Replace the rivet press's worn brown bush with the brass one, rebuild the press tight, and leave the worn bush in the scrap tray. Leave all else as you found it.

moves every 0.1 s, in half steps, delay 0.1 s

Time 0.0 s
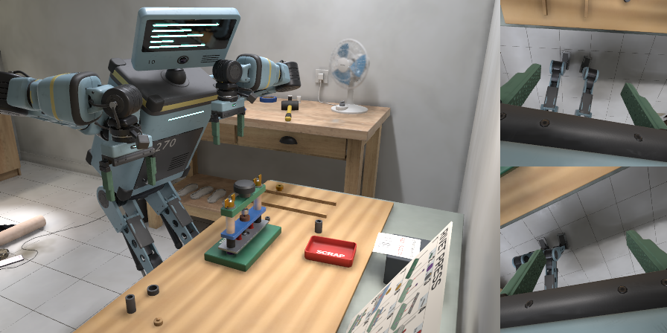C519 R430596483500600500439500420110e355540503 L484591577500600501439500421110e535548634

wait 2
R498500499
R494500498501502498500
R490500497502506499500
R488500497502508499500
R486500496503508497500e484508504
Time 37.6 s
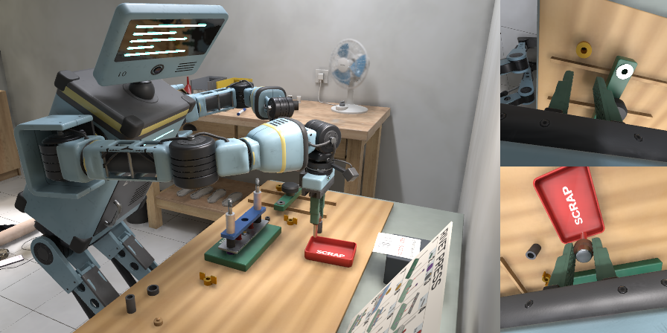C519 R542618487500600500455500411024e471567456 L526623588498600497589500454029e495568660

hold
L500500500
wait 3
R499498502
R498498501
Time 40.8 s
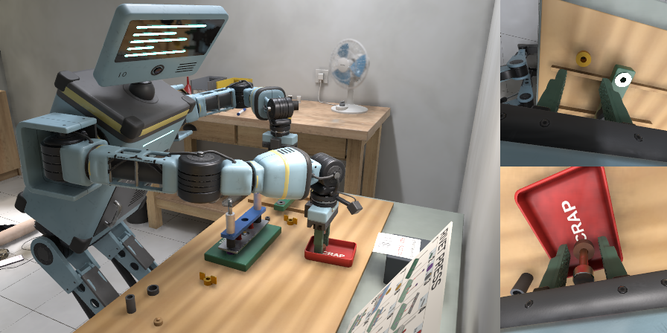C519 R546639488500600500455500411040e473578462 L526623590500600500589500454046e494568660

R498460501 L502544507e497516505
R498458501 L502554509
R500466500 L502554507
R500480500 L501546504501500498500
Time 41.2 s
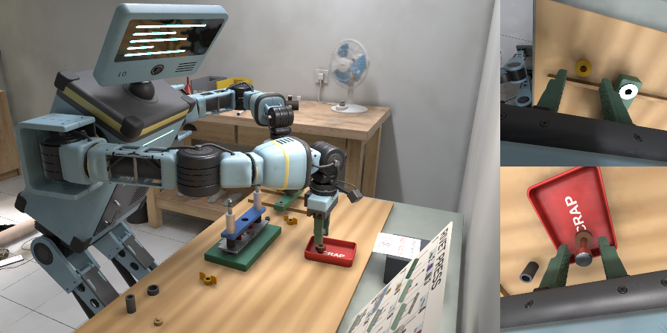C519 R546631488500600500455500411040e473574461 L527632591500600500589501454046e494570661

L499530502
L500516500
L500506500
R500500500 L500502500
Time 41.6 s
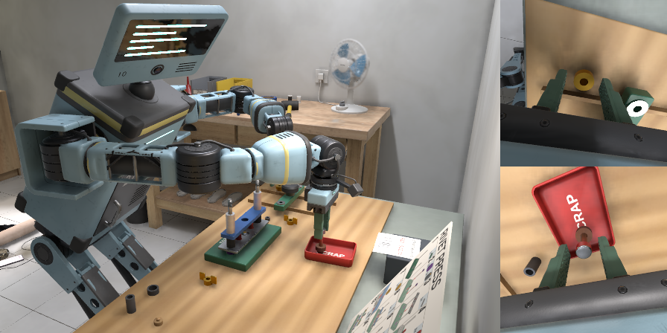C519 R546628488500600500455500411040e473572461 L527639592500600500589500454046e494573661

hold
hold
R500500500500500500477 L500500500500500500460
L500500500500500500460
L500500500500500500463
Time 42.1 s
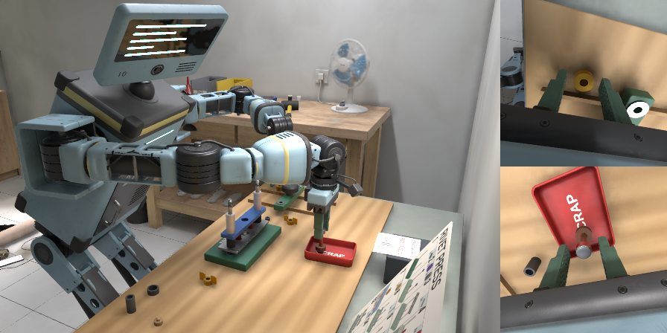C519 R546628488500600500455500411034e473572461 L527639592500600500589500454037e494573661

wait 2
R500500500500500500497
R500494500 L500492500
R500484500 L500480500
R500470500 L500458500
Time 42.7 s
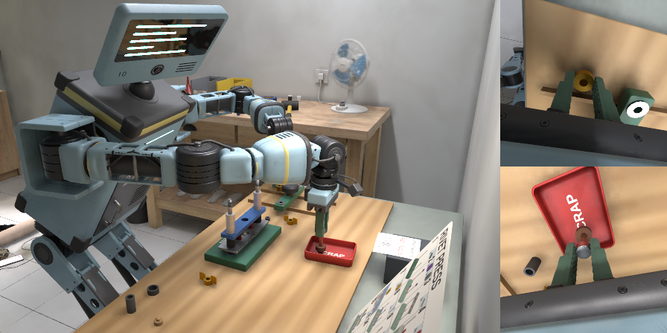C519 R546628488500600500455500411019e473572461 L527639592500600500589500454026e494573661

R500462500 L498436499
R495458497 L494424484
R488458491 L487424455e523468475
R471460476 L478434426
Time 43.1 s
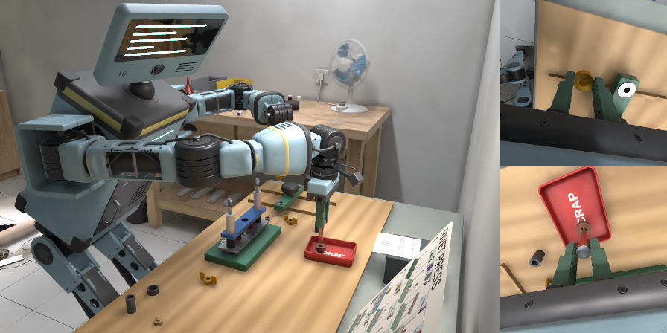C519 R545621488500600500455500411019e473569460 L526626590501600500589500454026e494569661

R449466459 L471446405e547466432
R430470444e454482401 L466454394e551466418
R419466437e442476398 L465454389e549462410
R416464436 L467456390498500501500e542462406
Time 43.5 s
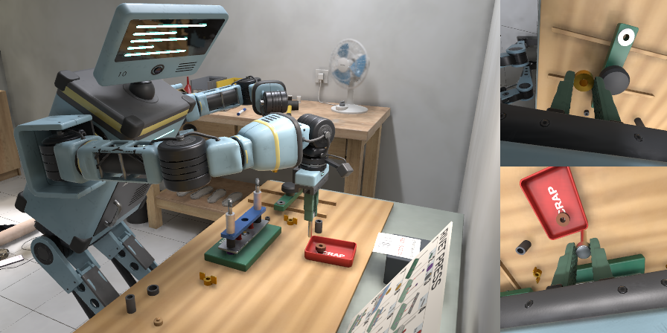C519 R535613479500600500455500411019e466564445 L520614571500600501589500454026e504562646

R414466436 L467458392
R416464436 L467456392
R416464434 L467456392
R414466434 L467458392
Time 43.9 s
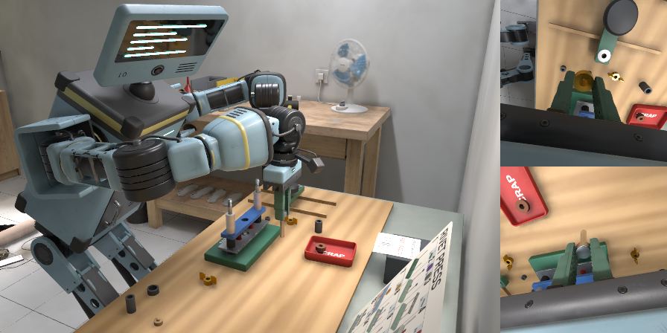C519 R517605465501600500455500411019e451561425 L513604547500600500589500454026e512554624

R414466434 L467456392e502466391
R421468440 L467456392e491462392
R431472448 L467456392e483466392
R447478459 L468464396e478476395
